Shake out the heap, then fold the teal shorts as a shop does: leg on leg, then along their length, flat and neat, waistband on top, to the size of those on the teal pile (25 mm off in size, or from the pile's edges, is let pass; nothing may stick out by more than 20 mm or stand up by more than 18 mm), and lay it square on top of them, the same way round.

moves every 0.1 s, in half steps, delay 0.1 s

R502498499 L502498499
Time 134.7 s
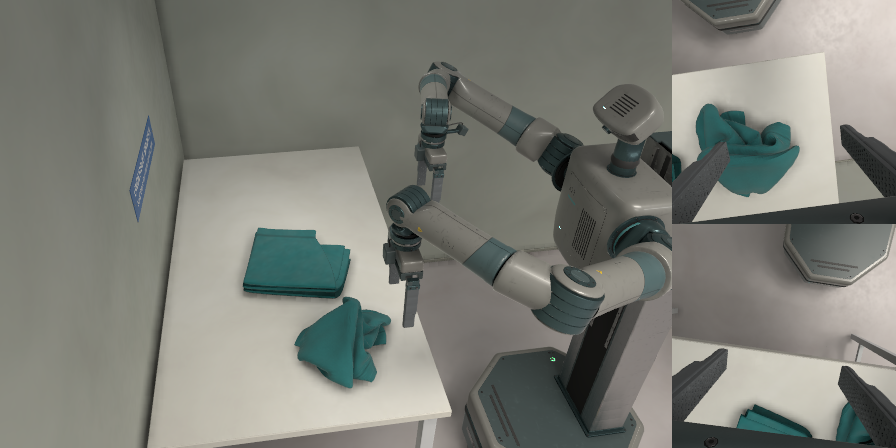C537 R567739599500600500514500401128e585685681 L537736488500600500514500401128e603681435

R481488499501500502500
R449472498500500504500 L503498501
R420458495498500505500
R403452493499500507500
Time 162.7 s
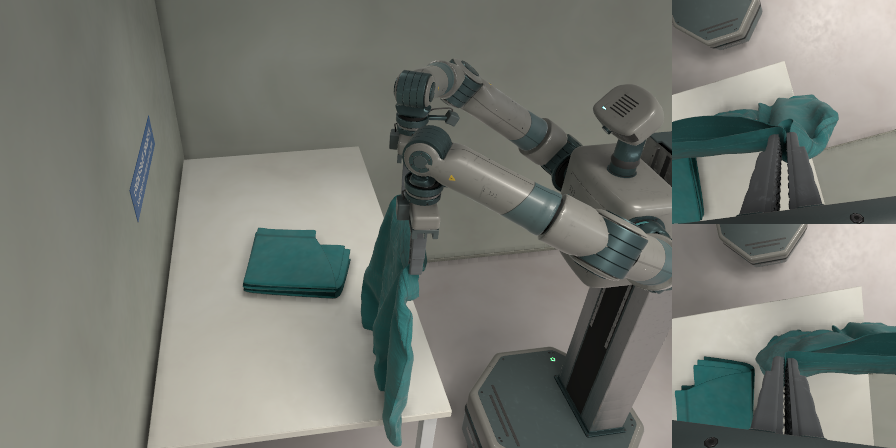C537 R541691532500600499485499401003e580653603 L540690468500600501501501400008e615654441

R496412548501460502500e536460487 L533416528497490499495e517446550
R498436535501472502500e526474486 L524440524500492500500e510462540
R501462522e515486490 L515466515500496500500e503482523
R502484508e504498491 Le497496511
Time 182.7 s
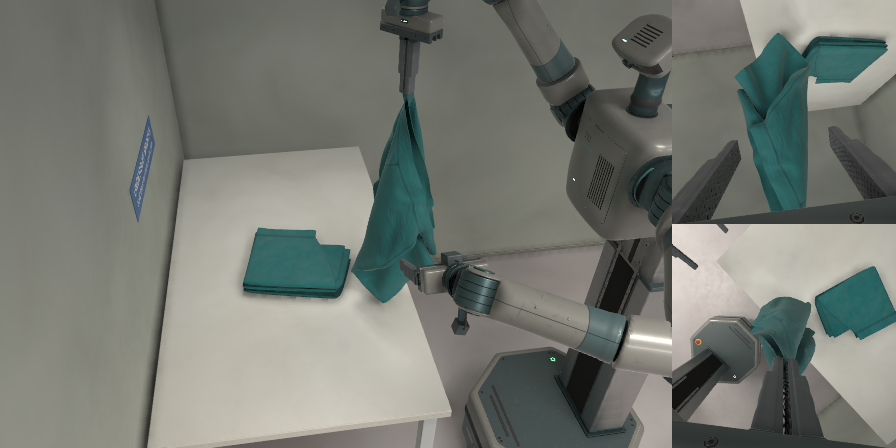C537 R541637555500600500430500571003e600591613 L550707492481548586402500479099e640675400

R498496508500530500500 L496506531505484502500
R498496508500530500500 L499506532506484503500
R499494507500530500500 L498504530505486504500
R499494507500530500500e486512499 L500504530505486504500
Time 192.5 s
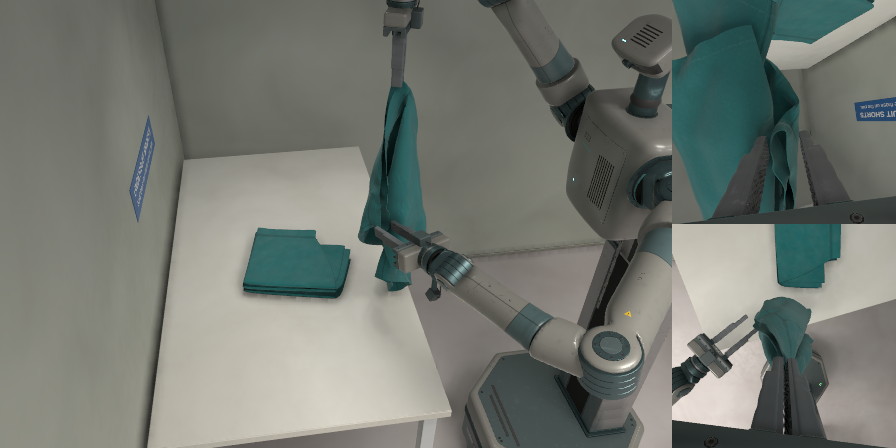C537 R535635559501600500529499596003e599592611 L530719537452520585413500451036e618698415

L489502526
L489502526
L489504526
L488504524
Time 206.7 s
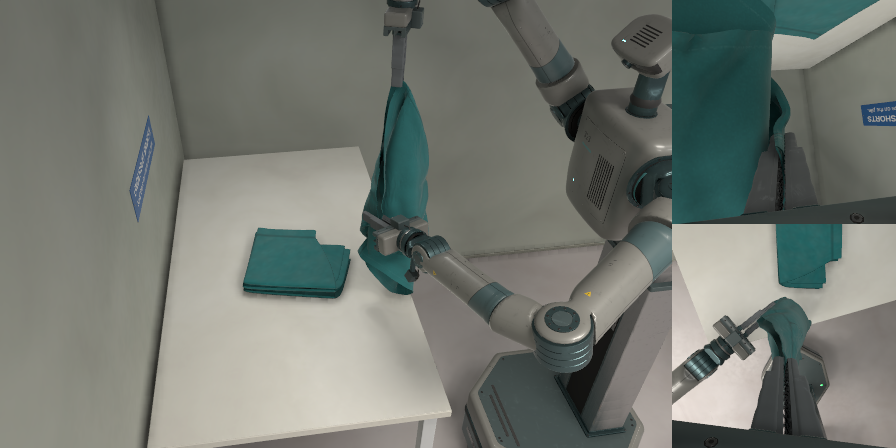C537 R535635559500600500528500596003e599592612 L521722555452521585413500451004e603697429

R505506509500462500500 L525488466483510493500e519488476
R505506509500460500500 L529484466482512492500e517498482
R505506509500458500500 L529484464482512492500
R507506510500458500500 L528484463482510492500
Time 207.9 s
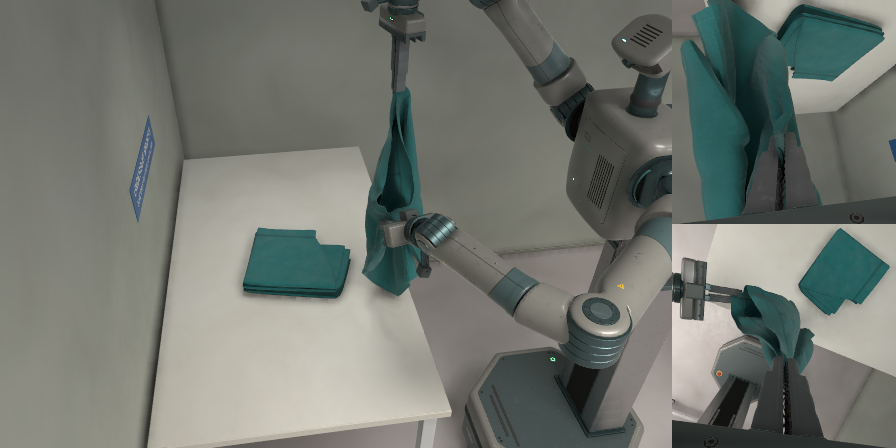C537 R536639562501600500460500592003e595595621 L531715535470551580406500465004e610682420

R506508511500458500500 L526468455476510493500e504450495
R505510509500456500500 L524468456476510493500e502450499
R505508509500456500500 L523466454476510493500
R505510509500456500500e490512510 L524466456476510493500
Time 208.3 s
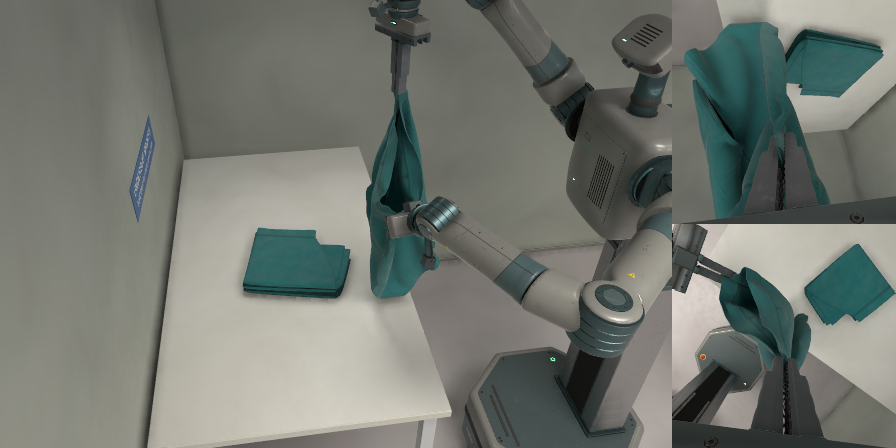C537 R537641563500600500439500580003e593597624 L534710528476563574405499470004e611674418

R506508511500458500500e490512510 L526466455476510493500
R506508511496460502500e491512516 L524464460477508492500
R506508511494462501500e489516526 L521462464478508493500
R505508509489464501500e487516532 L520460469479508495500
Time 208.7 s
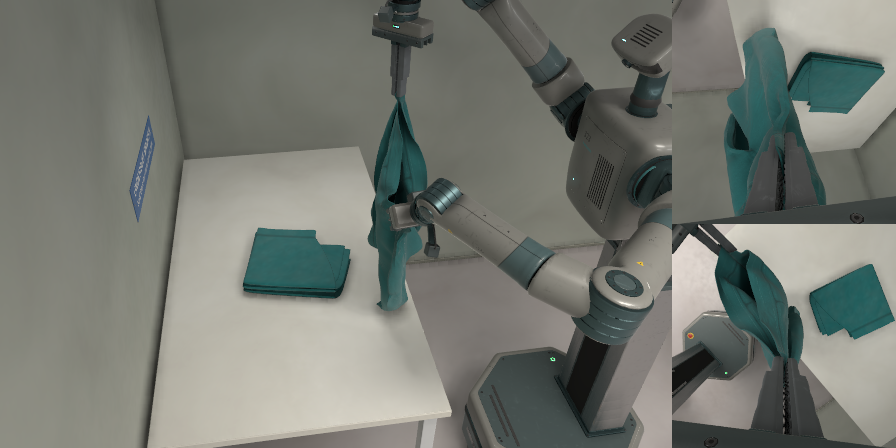C537 R537644565500600500420500560003e592599628 L538704519484574565403500475004e612664418

R503508510488464502500 L519458472479508495500
R503508510488464502500 L517458473479506495500
R505508509488464502500 L519458472480506497500
R505506509488464502500 L518458470478506498500
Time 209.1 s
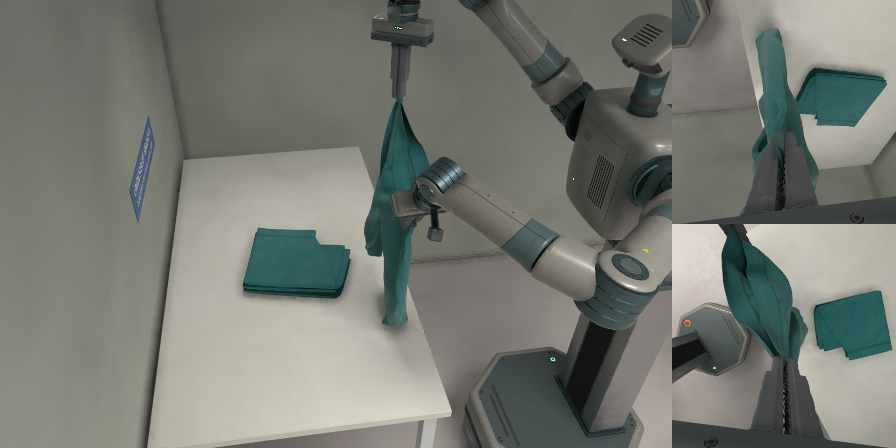C537 R537645566500600493410503542003e590601635 L541697514488581557402500479004e611657420

R506506508488464502500 L518458470478506498500
R506506508488464502500 L518458470479506495500
R506508511488466502500 L519458472479506495500
R506508511488466502500 L518456470479506495500
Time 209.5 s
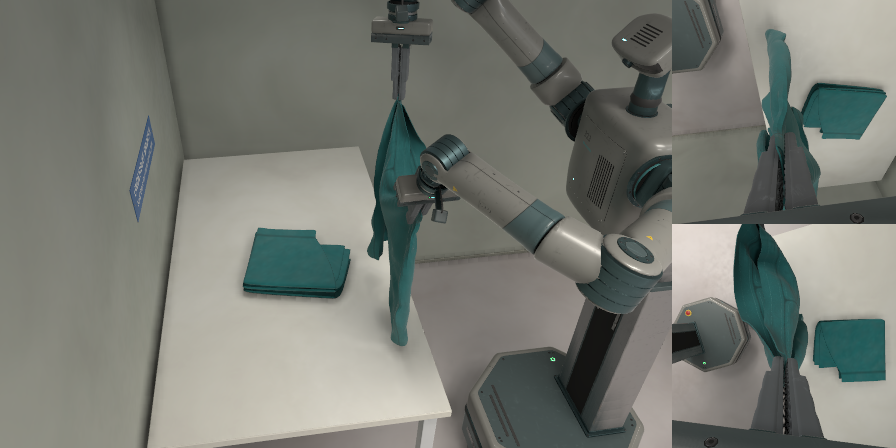C537 R538647566500599487403504525003e589604639 L543692509491587549402500482004e611652421

R506506511488466502500 L518456470480506497500
R505506509488466502500 L518454474480506497500
R504506512485468506500 L516452478480504497500e493450529
R504506512483470507500 L513450482478502498500
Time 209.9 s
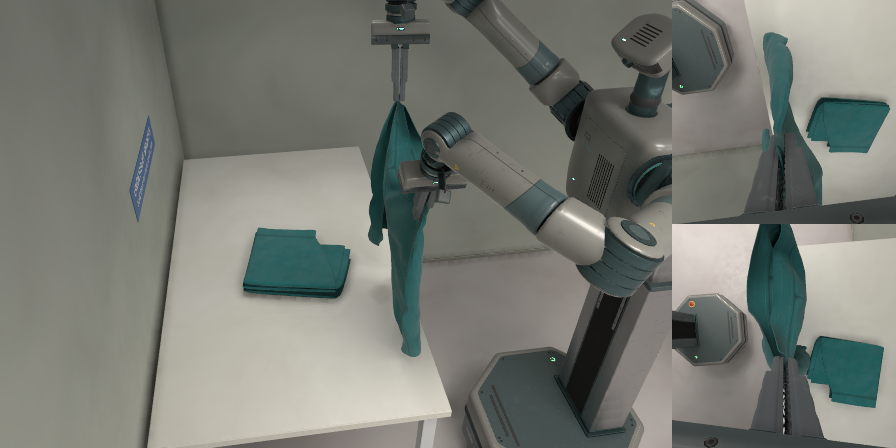C537 R538648568502598480400504506003e587608645 L546685504494592539401500486004e611645424

R505506513483470507500e494528540 L512448484478500498500e496440534
R505504513483470507500e495528537 L510446485478500498500e497442536
R505504513483470507500 L512446484478500498500e495446537
R505506513483470507500 L511448483478500498500e495450537
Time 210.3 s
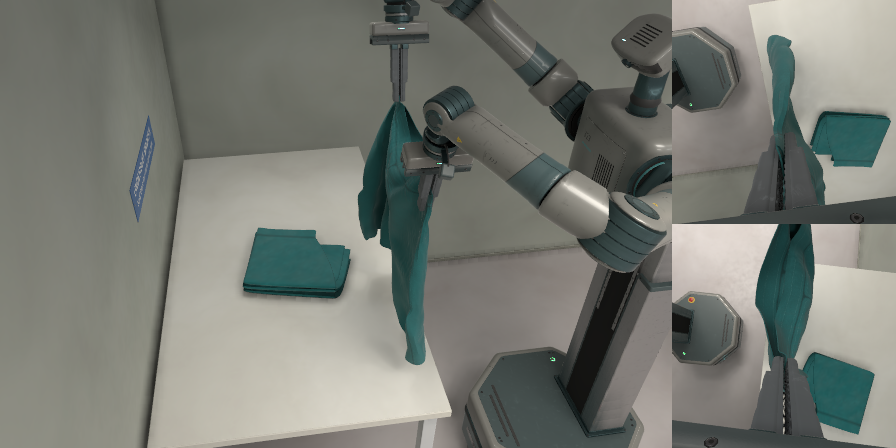C537 R538650570503595470401499486003e587613654 L547676501496596526401500486004e611634430

R504506512483472507500 L511448483480500497500
R505506513484472508500 L511446483480500497500
R507504512484472508500 L512446484480500497500
R506502511488478507500 L510458488483500498500
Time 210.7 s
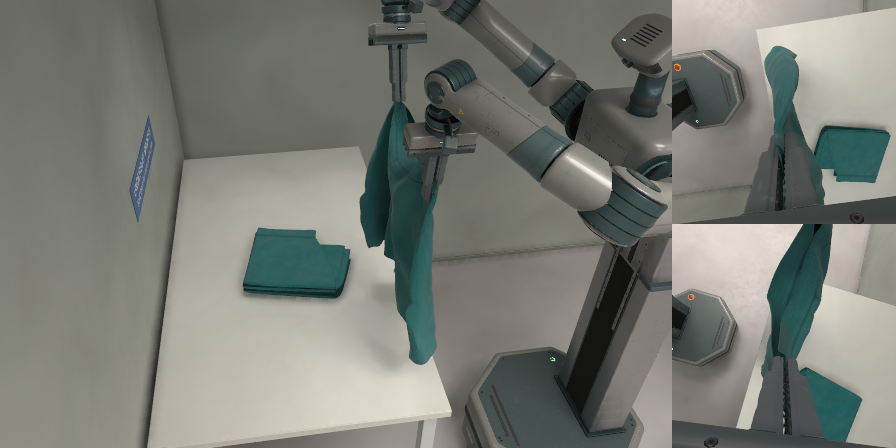C537 R538651571505593463404494473003e586617659 L548669499498599516401500486004e611628434

L508474494
R504500503496494502500
hold
hold
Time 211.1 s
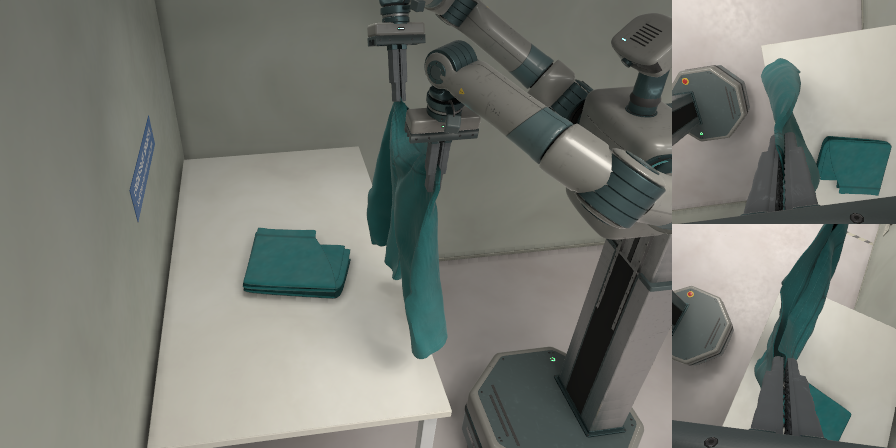C537 R539652573506591458407489464003e585621663 L549664497499600509401500486004e611624437

hold
hold
hold
R504496498 L502496499
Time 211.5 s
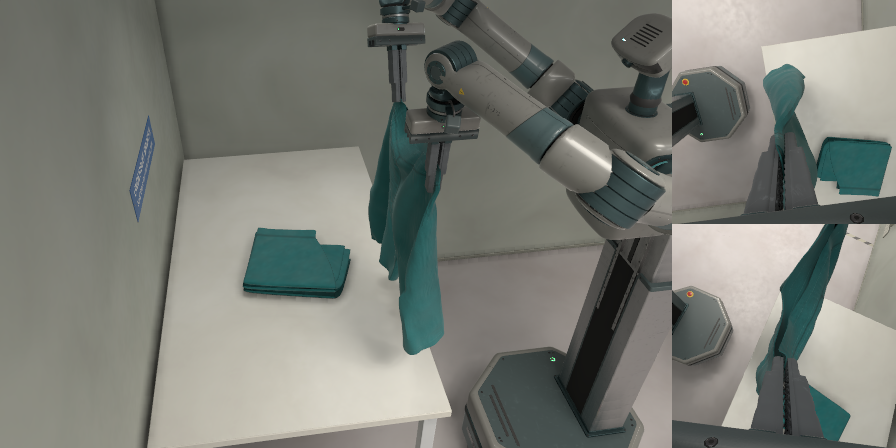C537 R539652573506591458407489464003e585621663 L549664497499600509401500486004e611624437

L501496497
hold
R504498498
hold
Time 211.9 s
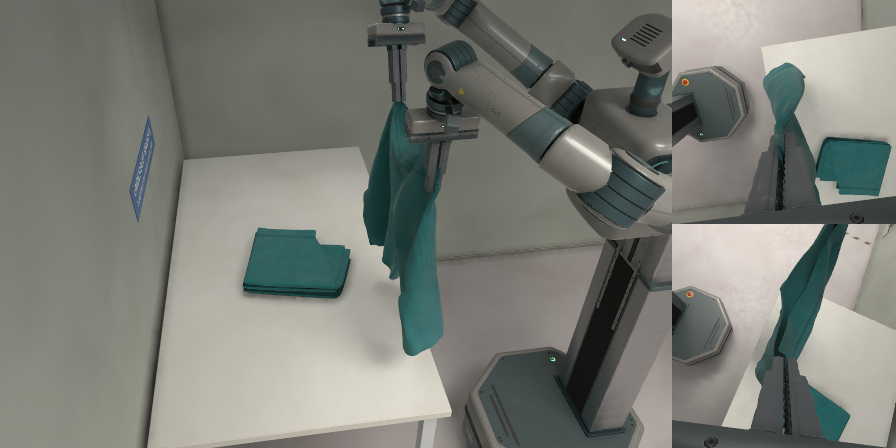C537 R539651572506591458407489464003e585621662 L549664497499600509401500486004e611624437

hold
hold
hold
hold
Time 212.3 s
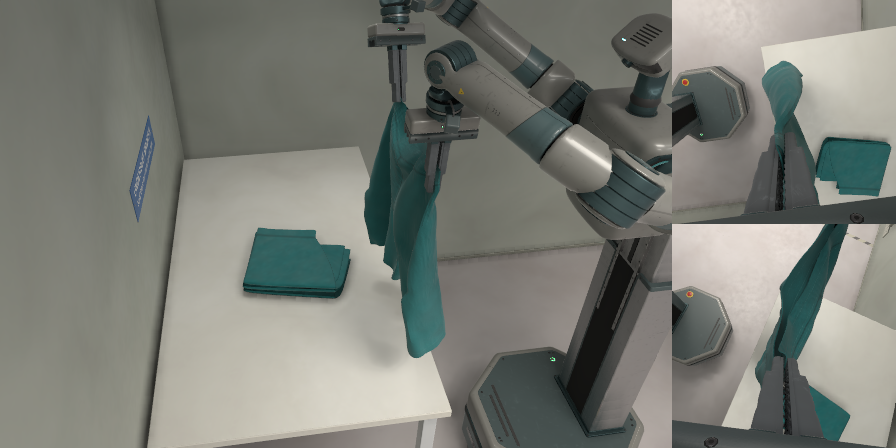C537 R539652572506591458407489464003e585621662 L549664497499600509401500486004e611624437

hold
hold
hold
hold
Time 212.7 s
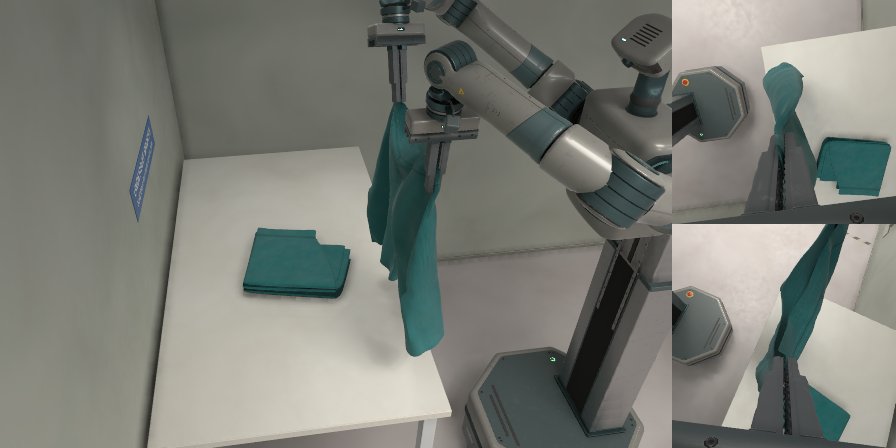C537 R539652572506591458407489464003e585621662 L549664497499600509401500486004e611624437

hold
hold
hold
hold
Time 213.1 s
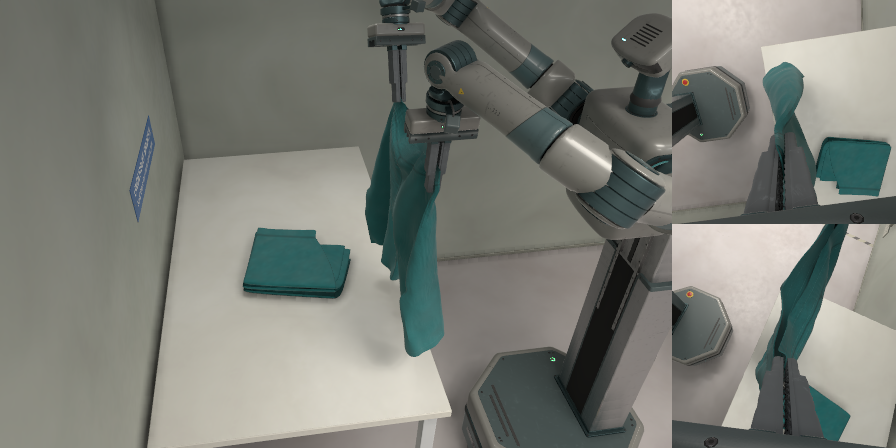C537 R539652572506591458407489464003e585621662 L549664497499600509401500486004e611624437

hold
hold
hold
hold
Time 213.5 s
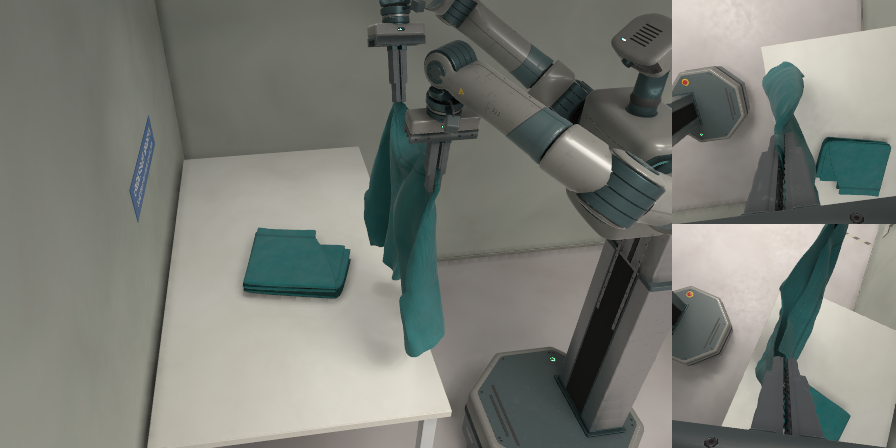C537 R539652572506591458407489464003e585621662 L549664497499600509401500486004e611624437

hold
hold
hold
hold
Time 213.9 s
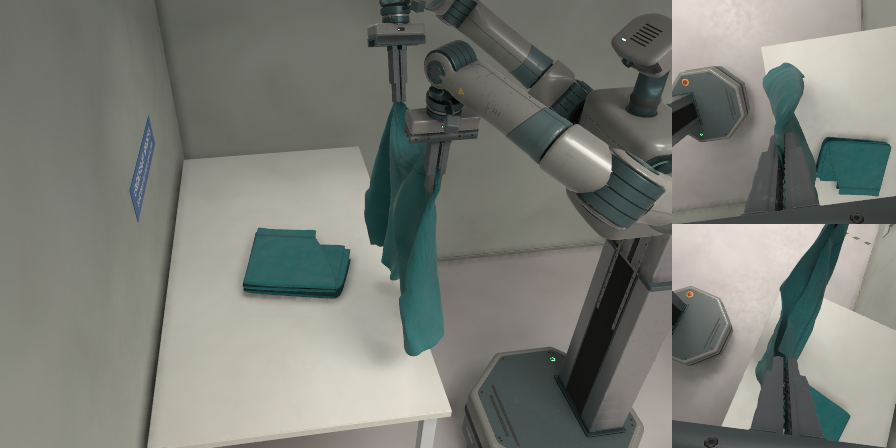C537 R539652572506591458407489464003e585621662 L549664497499600509401500486004e611624437

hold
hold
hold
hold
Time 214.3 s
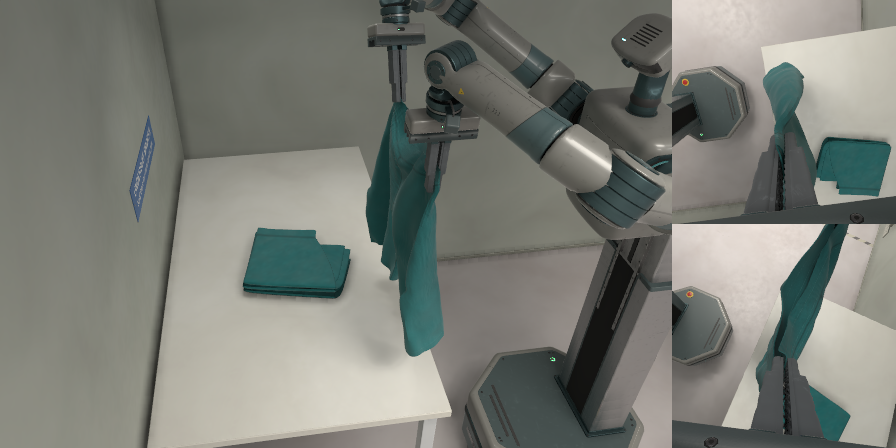C537 R539652572506591458407489464003e585621662 L549664497499600509401500486004e611624437

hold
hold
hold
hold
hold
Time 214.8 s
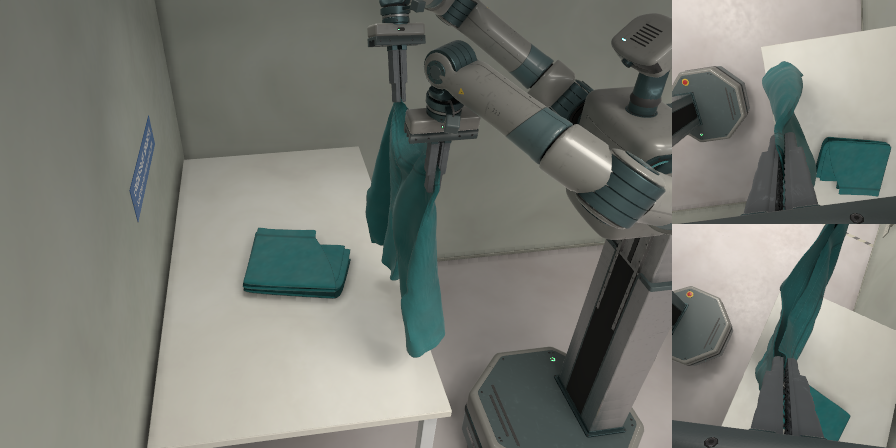C537 R539652572506591458407489464003e585621662 L549664497499600509401500486004e611624437

R502498508 L503498494498500501500
R501498515 L504498486496500500500
R501498522 L506498481495500498500
R502496524 L507496478495500498500
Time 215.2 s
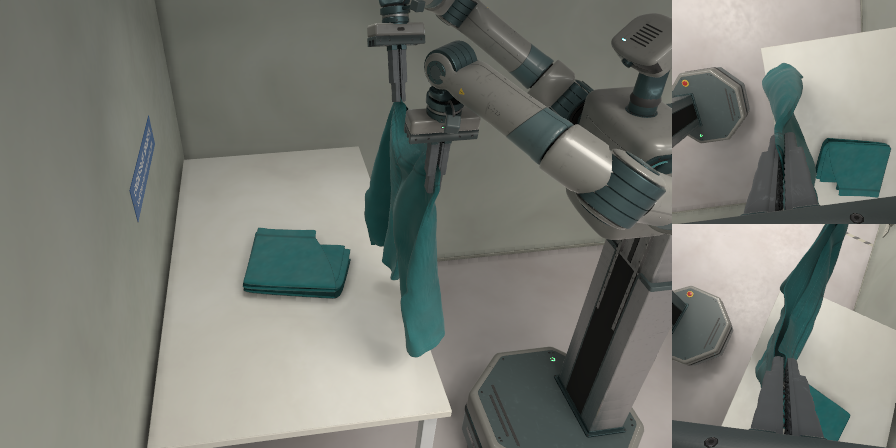C537 R539652573506591458407489464003e585621663 L549664496499600508401500486004e611624437

R500496525 L507496478493500499500
R501498522 L507498478
R500498516 L505498484496500500500
hold
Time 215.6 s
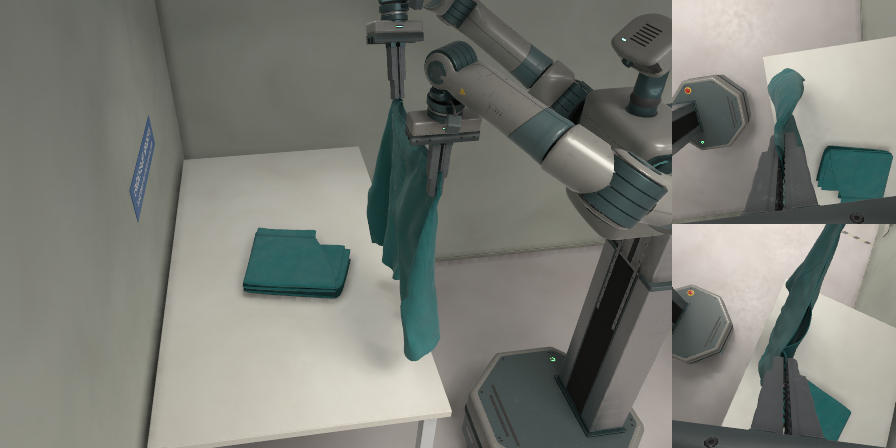C537 R538651577506591458407489464003e586622665 L550664493499600505401500486004e611624437

hold
hold
hold
hold
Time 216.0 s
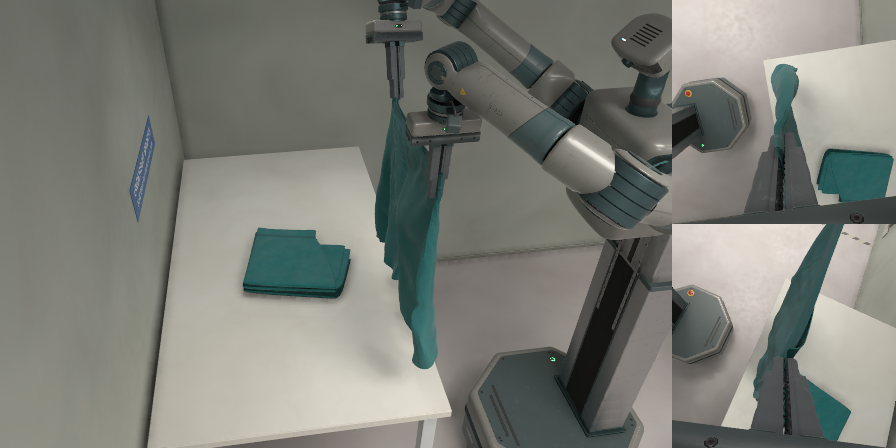C537 R538651578506590458408489464003e586622666 L550664492500600504401500486004e611624437

R472468499 L476466493e492476532
R443436494 L444436489e485454565
R418412492 L418412487e475438597
R418414492 L417414485e470446605
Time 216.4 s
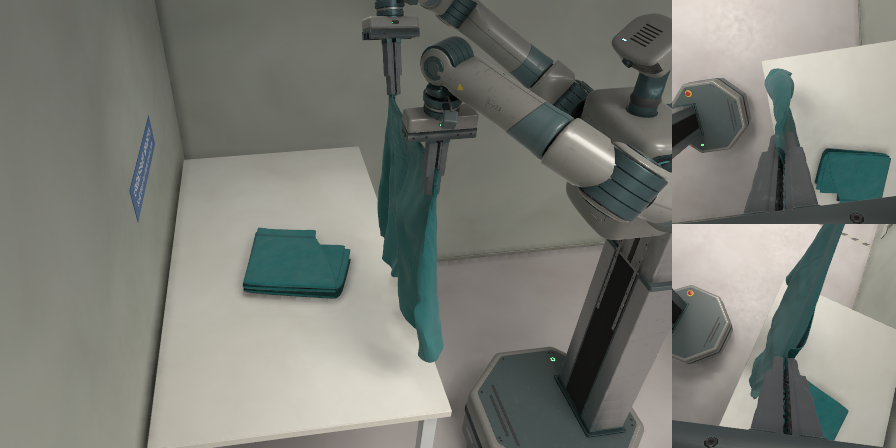C537 R533646577506590457408489463003e584619657 L544658491500600504401501486004e610618444

R443440494 L442438490
R482476500 L483472493
R531522506 L532520501
R569558511e518524581 L569556506
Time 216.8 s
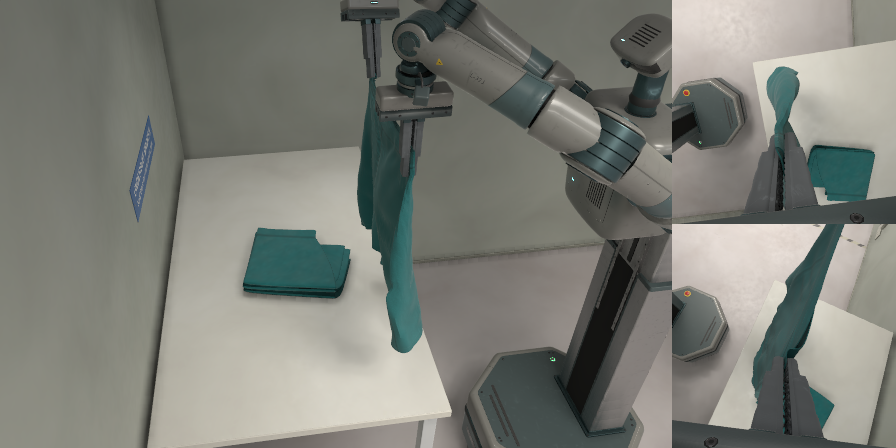C537 R523638576506590458408489463003e582617649 L535650490500600504401501486004e608614451

R593580516e526534604 L592580510
R585576516e525532589 L586576508
R558552512 L557552506
R514512506 L515512499
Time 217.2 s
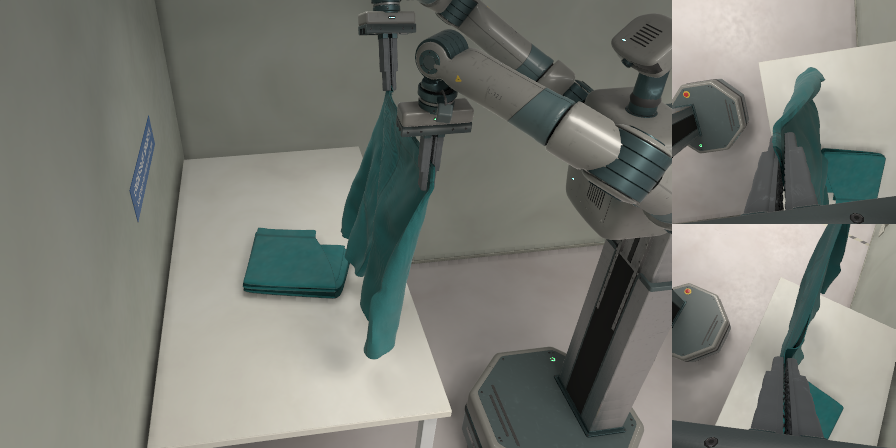C537 R536649577505591458408488464003e586621665 L548661491499600503401499486004e615617439

R467468497 L467466493e479492534
R433432493 L433432488e462482568
R413412490 L416410486e451476594
R428422493 L430422488e454482588
